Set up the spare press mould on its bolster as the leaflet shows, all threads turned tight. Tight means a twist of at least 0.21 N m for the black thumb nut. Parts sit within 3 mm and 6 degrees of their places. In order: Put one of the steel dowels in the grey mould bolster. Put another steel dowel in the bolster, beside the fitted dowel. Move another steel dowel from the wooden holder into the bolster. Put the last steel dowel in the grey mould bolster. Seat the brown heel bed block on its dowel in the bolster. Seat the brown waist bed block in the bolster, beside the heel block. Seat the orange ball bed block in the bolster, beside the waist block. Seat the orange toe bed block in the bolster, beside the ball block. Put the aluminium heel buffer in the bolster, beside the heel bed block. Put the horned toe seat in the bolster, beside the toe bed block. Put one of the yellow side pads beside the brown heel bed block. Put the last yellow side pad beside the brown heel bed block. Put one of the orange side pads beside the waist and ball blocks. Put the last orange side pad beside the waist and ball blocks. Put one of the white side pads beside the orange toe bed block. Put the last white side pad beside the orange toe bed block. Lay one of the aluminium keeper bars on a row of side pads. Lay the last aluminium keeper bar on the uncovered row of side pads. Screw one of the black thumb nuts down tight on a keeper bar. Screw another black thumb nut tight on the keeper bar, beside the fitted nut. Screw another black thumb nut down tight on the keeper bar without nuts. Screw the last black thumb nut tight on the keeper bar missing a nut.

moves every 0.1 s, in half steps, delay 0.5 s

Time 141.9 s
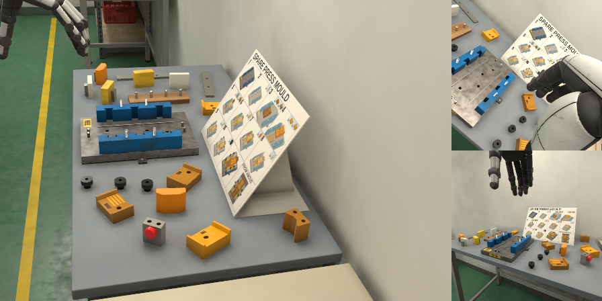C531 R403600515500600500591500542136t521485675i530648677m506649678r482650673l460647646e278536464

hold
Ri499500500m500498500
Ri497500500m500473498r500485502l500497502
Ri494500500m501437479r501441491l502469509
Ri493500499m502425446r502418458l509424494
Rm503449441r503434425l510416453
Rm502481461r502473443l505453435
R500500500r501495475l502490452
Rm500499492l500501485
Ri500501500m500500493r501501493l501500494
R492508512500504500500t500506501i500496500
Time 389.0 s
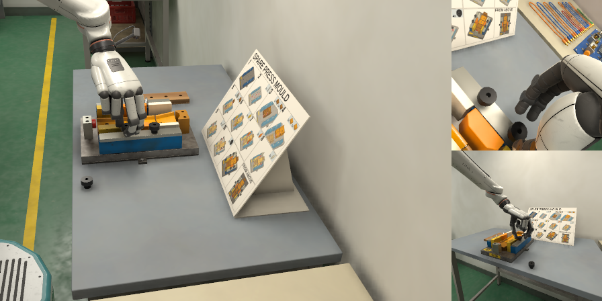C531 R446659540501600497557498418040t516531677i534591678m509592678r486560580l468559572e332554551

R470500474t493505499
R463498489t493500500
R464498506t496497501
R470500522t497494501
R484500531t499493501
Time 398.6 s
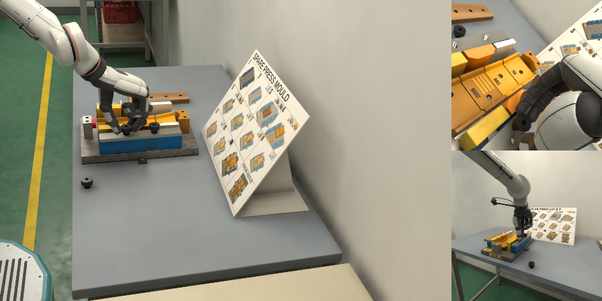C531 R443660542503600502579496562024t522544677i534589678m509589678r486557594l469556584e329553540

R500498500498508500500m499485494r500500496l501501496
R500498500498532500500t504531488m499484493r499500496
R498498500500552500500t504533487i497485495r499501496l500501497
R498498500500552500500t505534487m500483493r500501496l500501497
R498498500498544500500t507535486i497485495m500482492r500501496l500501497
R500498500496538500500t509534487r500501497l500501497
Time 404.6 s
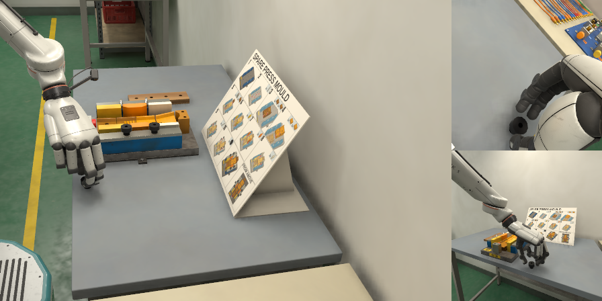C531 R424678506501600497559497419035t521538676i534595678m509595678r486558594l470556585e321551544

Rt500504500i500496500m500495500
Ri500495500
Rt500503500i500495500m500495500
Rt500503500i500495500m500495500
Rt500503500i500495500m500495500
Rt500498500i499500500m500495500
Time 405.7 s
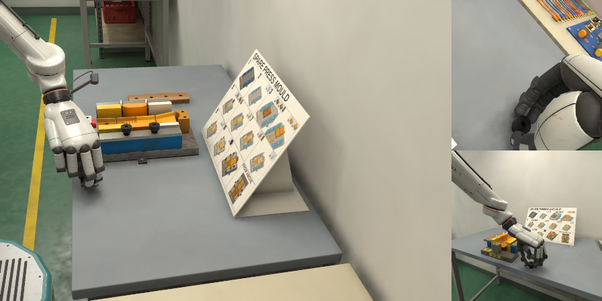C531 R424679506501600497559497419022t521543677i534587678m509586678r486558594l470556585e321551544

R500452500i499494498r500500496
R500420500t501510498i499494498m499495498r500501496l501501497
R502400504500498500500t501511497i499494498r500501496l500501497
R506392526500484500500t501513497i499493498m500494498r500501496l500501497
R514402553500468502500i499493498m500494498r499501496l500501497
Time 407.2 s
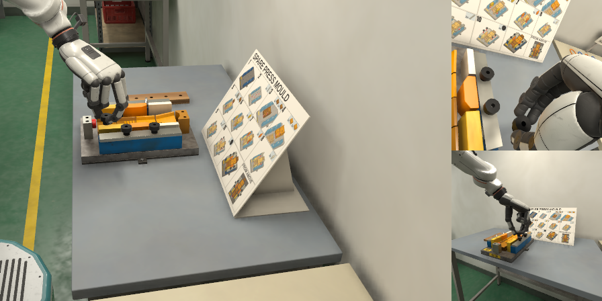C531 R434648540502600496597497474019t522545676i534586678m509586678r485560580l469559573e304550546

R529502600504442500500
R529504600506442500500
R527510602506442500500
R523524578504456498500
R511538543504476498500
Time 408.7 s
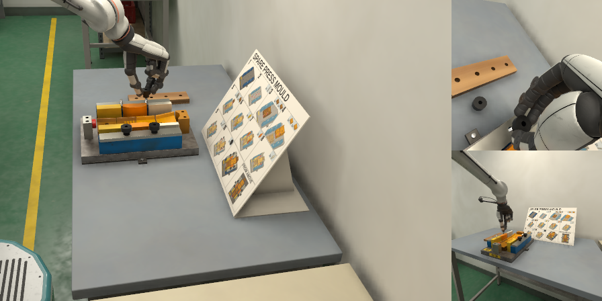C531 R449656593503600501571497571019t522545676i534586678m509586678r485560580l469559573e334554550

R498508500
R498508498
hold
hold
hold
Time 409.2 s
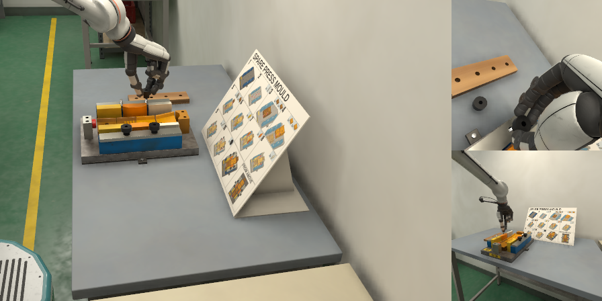C531 R450656593501600501571498571019t521545676i534586678m509586678r485560580l469559573e335555550

R496504498500500498500
R496510496
R496510498502510498500
R496506498502522498500
R496500498500532498500
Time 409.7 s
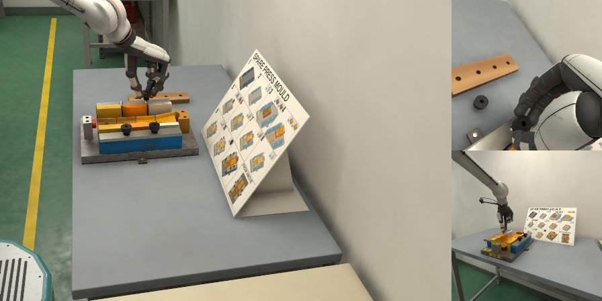C531 R450657593501600501571498571019t521545676i534586678m509586678r485560580l469559573e335555551

R496502498498536500500
R496502498498534500500
R498500498500526500500t500511496i498492497
R498500498500514500500
hold
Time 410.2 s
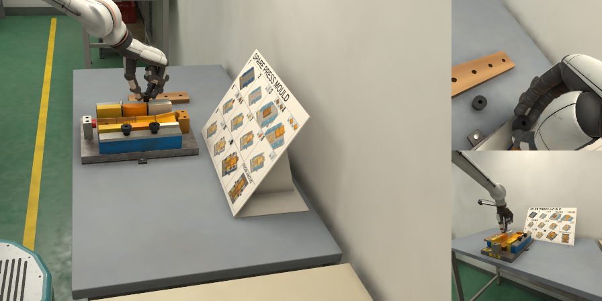C531 R449659593502600502580497559019t521546676i534586678m509586678r485560580l469559573e332554551

hold
hold
R507496518t500506499i499496499m500497499
R518494537t500500501i500499500m500499500
R527494540t502502500i501504501m500502501
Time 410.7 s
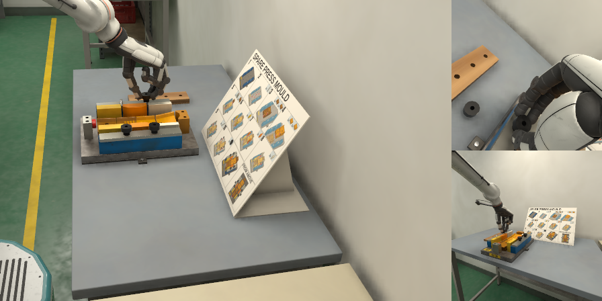C531 R449660593502600502591497542019t521546676i534586677m509586678r485560580l469559573e329553552

R534498530500500498500t503507498i501505501m500504501
R539498511t499509497i500504500m500504500
R541496493t496506498i500503500m500504500
R532496476t493503499m500502500
R518498465t491500499
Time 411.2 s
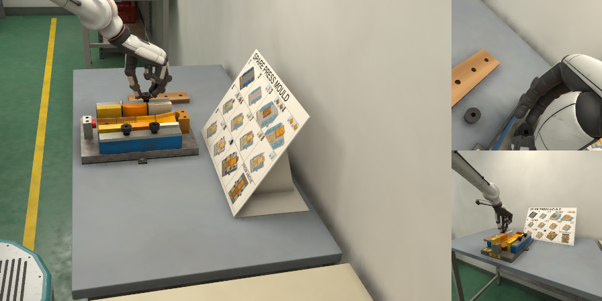C531 R451659597502600501591498542028t519535678i534584677m509585677r485560580l469559573e331554553

R501498462t491497500i500501500
R486498463t494494501
R472498474t497492501r501500500l499500500
R463500487t499493501
R466500506t502495501
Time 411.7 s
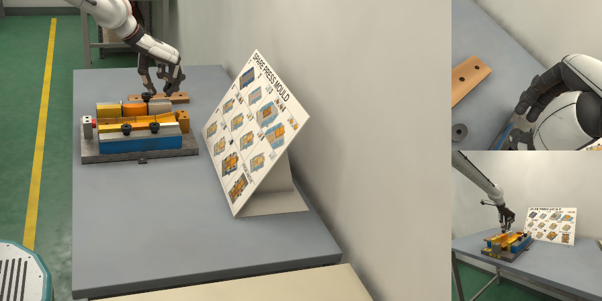C531 R460659598502600501591498542022t524546675i534590677m509590678r485560580l469559573e339556555

R471500518t504496501
R480498531t507498501r499500500l501500500
R493500538t509502501
R512498535t510506500
R526498526t507511499
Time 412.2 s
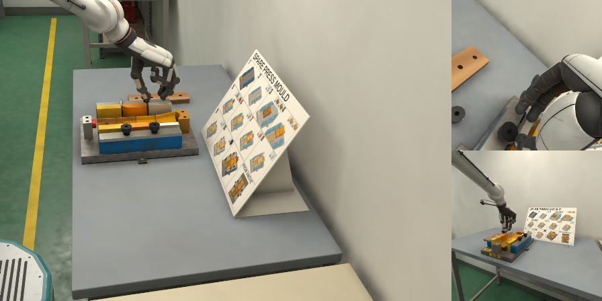C531 R455659591503600501591497542028t514541675i534590677m509590678r486560580l468559573e334555552

R535496510t503514498
R536496494t498515498
R530496478t495511498
R518498467t493505499
R500498464t494500499
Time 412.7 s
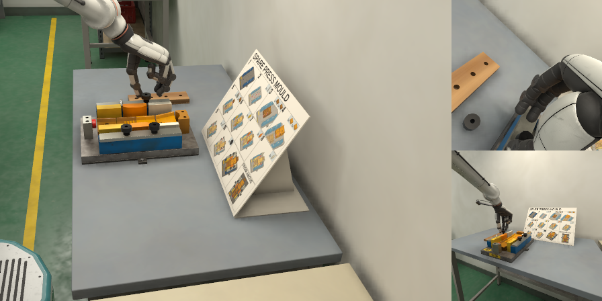C531 R454659600502600501591498542038t526532678i534590677m509590678r486560580l468559573e335555554

R486498467t495496500
R474496476t497494501
R467500490t499493501
R464500506t501490502
R469502520t504490502
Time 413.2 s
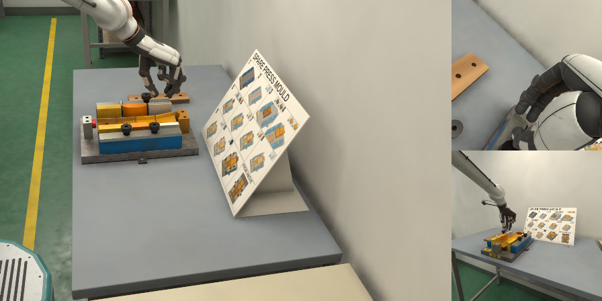C531 R460659595502600501591498542020t522550674i534591677m509590678r486560580l468559573e338556554

R478502533t508491503
R491504540t511496502
R510502537t512503501
R526500528t508509499
R533498510t503512498
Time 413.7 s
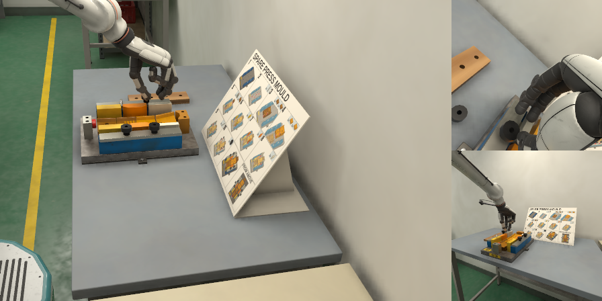C531 R454658592503600501590496542025t513544674i534590677m509590678r486560580l468559573e333554552

R536496496t499513498
R531496480500500498500t495511498
R520498467t492506499
R503498462t492501500
R486498465t493497501
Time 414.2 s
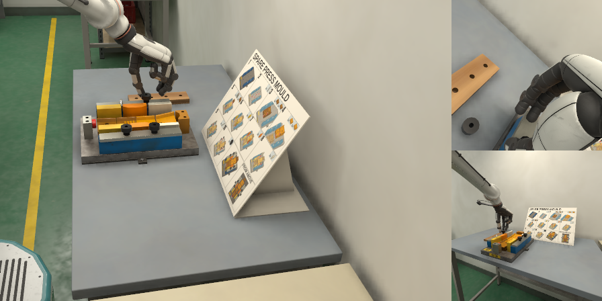C531 R455659600502600501591498542036t527533677i534591677m509590678r486560580l468559573e335555554

R474498476t496495501
R465500490t498492501
R464500506t500490502
R469500520t503490502
R480502533t507492502
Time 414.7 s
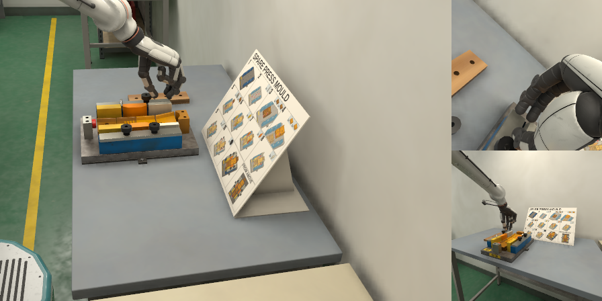C531 R460659593502600501591497542020t522549674i534591677m509590678r486560580l468559573e339556554

R493504540t510497501
R510502537t511504500
R526500528t508510499
R535498510t504512499
R536496498t499514498
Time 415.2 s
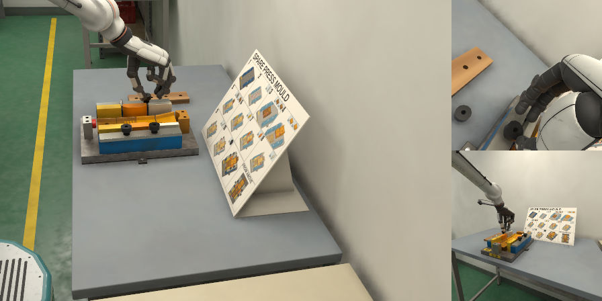C531 R453659593503600501591497542032t512538676i534591677m509590678r486560580l468559573e332554552

R524496494t495511498
Rt493506499
Rt494501500m500501500l500500501
Rt497498500
Rt498496501
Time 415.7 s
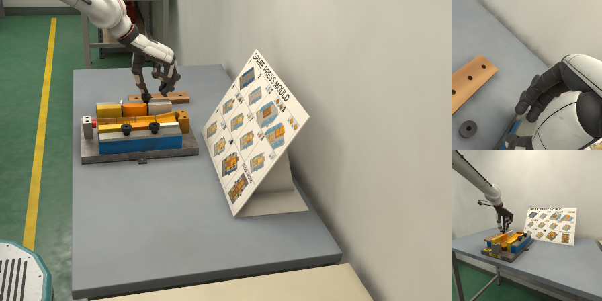C531 R457660600502600501591498542032t529538677i534591677m509590678r486560580l468559573e336556555

Rt499495501l501500500
R503498490t499495501
R508498476t499494501
R504500466
R492500463t497493501
R478500468t496491501
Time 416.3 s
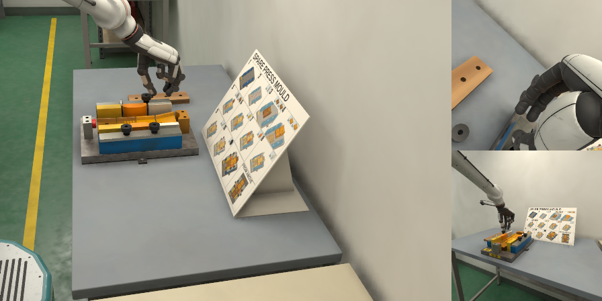C531 R459659599502600501591497542024t521545675i534591677m509591678r486560580l468559573e338556555

R465500480t498488502
R467500490t500488502
Rt503489502
Rt504495501
Rt504499501
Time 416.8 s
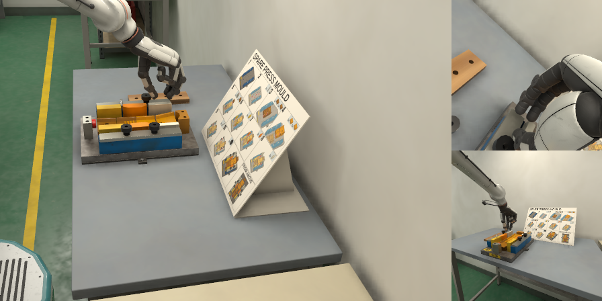C531 R460659593503600501591497542023t520547675i534591677m509591678r486560580l468559573e338556553

R498498500t503502500
R492498505t503505500
R481498515t503506499
R478498527t503507499
R488498535t505508499
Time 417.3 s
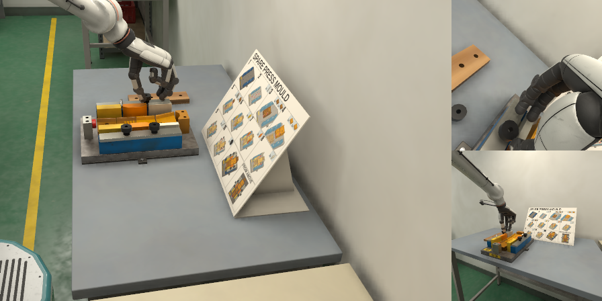C531 R455659591503600501591497542036t519533677i534591677m509591678r486560580l468559573e334554552

R502498536t508510499
R518498535t512513498
R520500529t515519498
Rt518527497
Rt520535496
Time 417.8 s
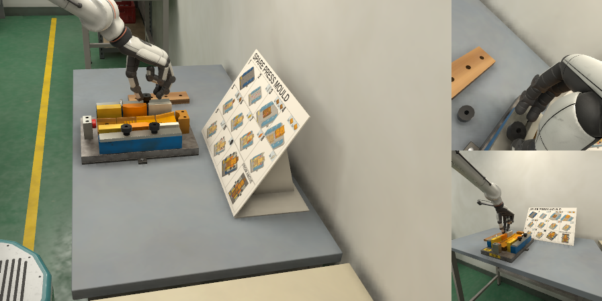C531 R452659594503600501590497543036t515533677i534591677m509591678r486560580l468559573e332554552

Rt522540494
Rt523543492
Rt524546490
R500500504t514525497i499500500m500498499r500497513l502496511
R483496479t509522498i499498500m500497499r500497511l502497509
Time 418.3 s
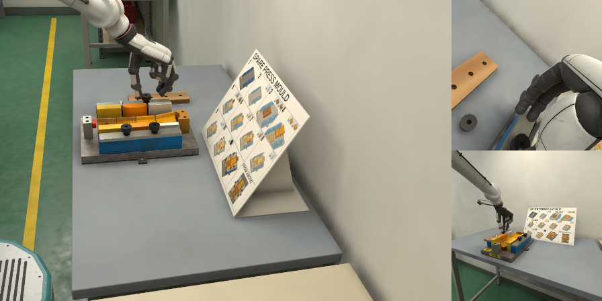C531 R454659598502600500590499543050t510520677i534591677m509591678r486560580l468559573e335555554

R477492460t494513497i499497499m500498498r500500503l501499503
R482484467t491494502i500503501m500504501r500500503l500500503
R493484479500496500500t488489503r500500503l500500503
R493494491500488502500t492491502
R492500493500476500500t498498500r500500502l501500501
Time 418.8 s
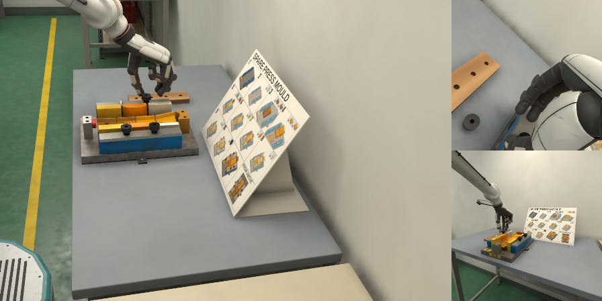C531 R453659598502600501590498543028t530542675i534591678m509590677r486558588l470556580e334555554

R494500496500464500500t501501500
R498498496500458500500
R500498498500450500500t502501500
R500500498502448500500
R500506498502468502500
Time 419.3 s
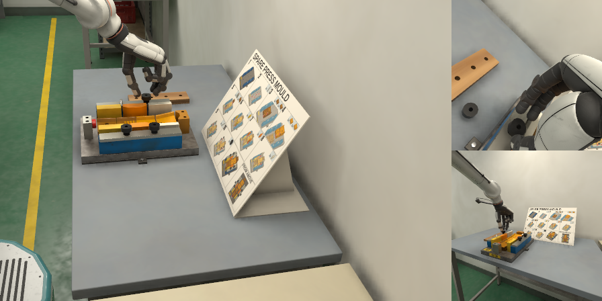C531 R449657593502600501588497548034t519538677i533593678m509593678r486558592l469556584e329553551

R500512498
R498516498
R498514498
R498506498
hold
